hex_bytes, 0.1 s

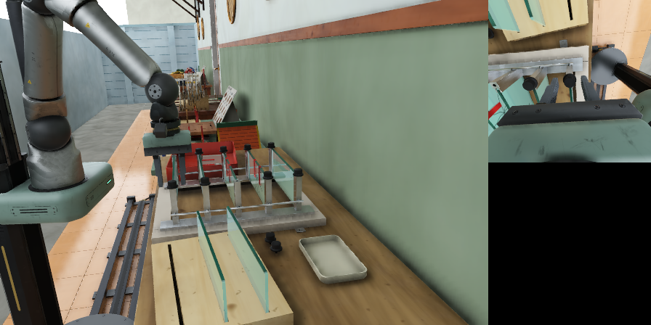R -193 305 851, 0 100 -1, -99 0 -17, 44. Base. Camera 1253, -1 30 95, 100 4 0

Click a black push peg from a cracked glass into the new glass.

8008008008008008008A7800800800
